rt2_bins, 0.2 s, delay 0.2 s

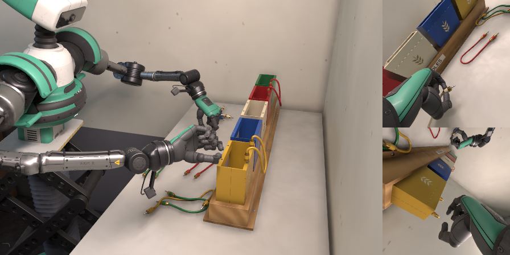R 601 -296 212, 99 -10 -3, 10 99 4, 11, tips 18 29 106, 18 65 108, 6 43 74, -10 40 66, -22 39 59. L 543 163 41, 0 -1 -100, -80 60 0, 0, tips 17 -36 105, 19 -56 107, 6 -45 63, -10 -42 56, -22 -42 51. Base. Camera 588 -1080 641, -8 90 -42, 100 8 -1

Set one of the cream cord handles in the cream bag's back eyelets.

0 128 128 128 128 128 128 227 128 128 128 128 128 128 128 128 128 128 128 128 128 128 128 128 128 139 128 128 128 255 128 128 128 128 128 128 128 128 128 128 128 128 128 128 128 128 128 128
